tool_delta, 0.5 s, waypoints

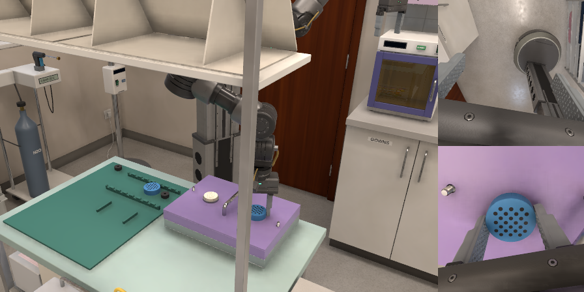R 118 676 974, 0 100 -1, -100 0 3, 57. L 631 249 1521, 0 100 0, -83 0 -56, 110. Base. Camera 760, 1 43 90, 100 -1 0

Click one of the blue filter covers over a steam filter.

R500500499499499500515 L500500500 B500500500
